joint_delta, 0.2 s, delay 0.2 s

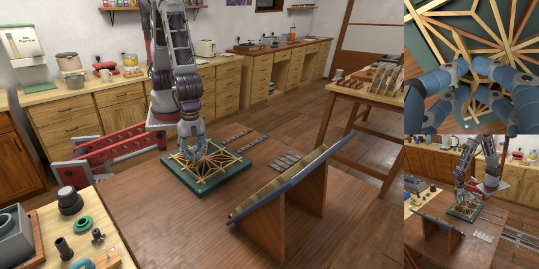R joints 78 23 123 2 34 -89, 394 -432 877, 1 2 -100, 99 16 2, 1, tips 18 -9 146, 18 8 146, -18 8 146, -18 -9 146. Torso joints 368. Base. Camera 356 -1079 1335, 10 86 -50, 99 -13 -2

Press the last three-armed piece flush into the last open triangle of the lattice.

R396468581535453752499t500513494i500480490m500483492r500519491 B500500500
